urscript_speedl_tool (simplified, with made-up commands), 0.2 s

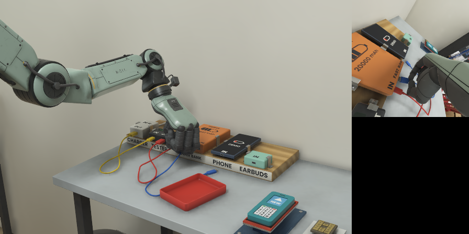R -4 505 1174, -8 100 -2, 70 4 -71, 0, tips 18 48 129, 26 63 132, 8 52 83, -13 50 74. Base. Camera 543, -1 32 95, 100 3 0

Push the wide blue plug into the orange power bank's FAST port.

speedl(in_tool([0.000, 0.000, 0.000, 0.00, 0.00, 0.00]), a=5)
rq_move(255)
set_thumb([0.000, 0.005, -0.002])
set_index([0.000, -0.005, -0.005])
set_middle([0.000, 0.000, -0.005])
set_ring([0.000, 0.001, -0.006])
set_base([0.000, 0.000, 0.00])
